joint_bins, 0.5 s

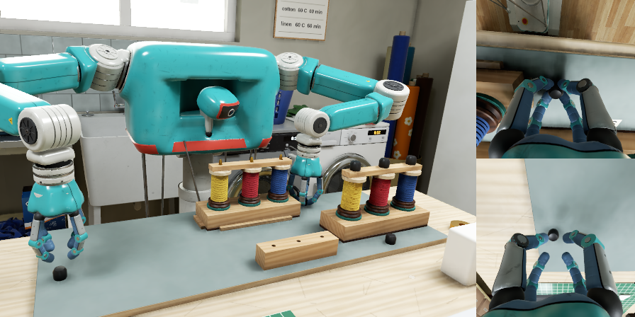R joints 58 72 -62 96 86 -83 -9, 467 -393 71, -1 0 -100, 71 71 -1, 34, tips 0 -24 123, 24 0 123, 0 24 123, -24 0 123. L joints 63 57 -77 131 -109 82 -132, 314 199 29, -1 0 -100, -77 64 0, 14, tips 0 13 122, 13 0 122, 0 -14 123, -15 0 122. Torso joints 482. Base. Camera 1123 -358 422, -88 39 -28, 39 92 5

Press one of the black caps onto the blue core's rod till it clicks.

128 128 128 128 128 128 128 70 128 128 128 128 128 128 128 128 128 128 128 128 135 132 134 133 140 133 129 0 128 129 129 128 128 128 128 128 128 128 128 128 128 128 128 128
